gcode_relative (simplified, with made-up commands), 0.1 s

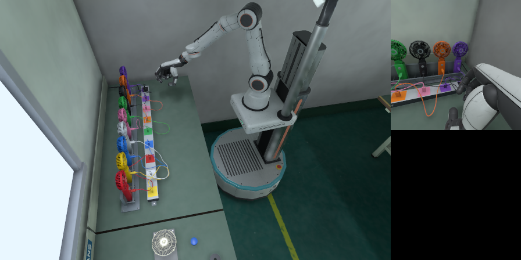R 587 -278 139, 34 33 -88, 78 -63 7, 23, tips 23 36 155, 24 98 156, 9 61 106, -14 57 94, -30 55 84. Base. Camera 688 956 1137, -15 -62 -77, -97 25 -1

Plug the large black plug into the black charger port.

G91 G1 X-3.4 Y7.2 Z1.3 A-1.0 B1.4 C4.0 S22.2
